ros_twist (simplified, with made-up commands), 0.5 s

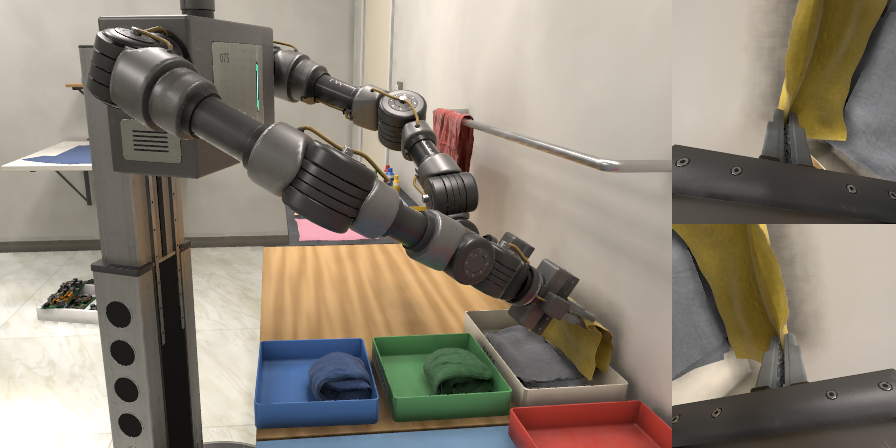R 788 -75 125, 76 41 -50, 46 20 87, 4. L 734 52 125, 83 26 -50, -46 -20 -87, 3. Base. Camera 628 -1026 537, -27 92 -28, 96 28 1

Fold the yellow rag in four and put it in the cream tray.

right_twist: {linear: {x: 0.021, y: 0.007, z: -0.024}, angular: {x: 0.03, y: -0.07, z: 0.00}}
right_gripper: {position: 0.000}
left_twist: {linear: {x: 0.020, y: 0.008, z: -0.024}, angular: {x: 0.03, y: -0.07, z: 0.00}}
left_gripper: {position: 0.000}
cmd_vel: {linear: {x: 0.000, y: 0.000}, angular: {z: 0.000}}
